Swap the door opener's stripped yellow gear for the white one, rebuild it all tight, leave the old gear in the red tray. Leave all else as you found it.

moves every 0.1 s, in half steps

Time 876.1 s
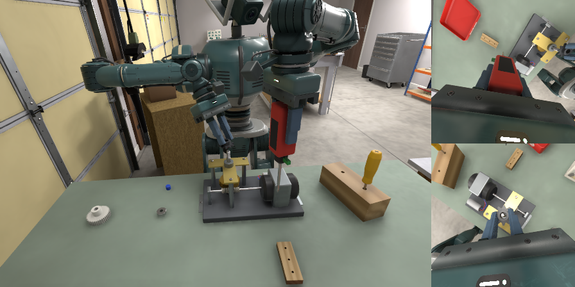C529 R502577389536587465431500428023e409530421 L531553351500600500473500596042e578511407

R453516465
R438534455
R430548448
R430556448
R433560450
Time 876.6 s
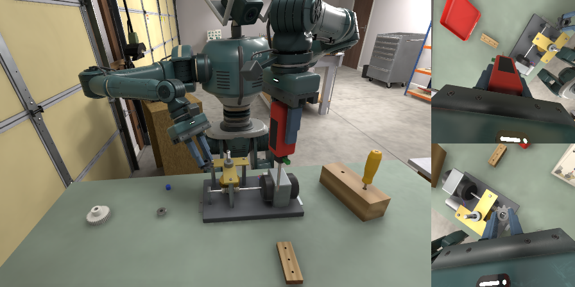C529 R486588377536587466431500428023e400537431 L530553351500600500473500596042e578511407

R435564451
R440570456
R444578460e495520511
R453584465
R461588471
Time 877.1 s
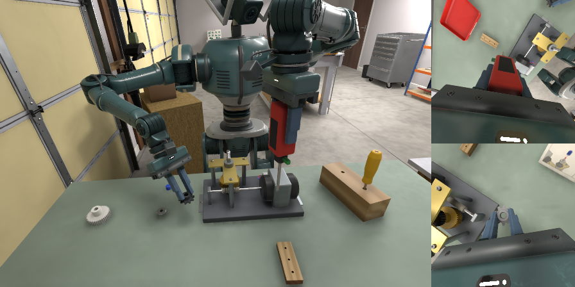C529 R471608366536587466431500428023e398543435 L531553351500600500473500596042e578510407

R473592482
R485586490
R494566495
R498544499
R500528500
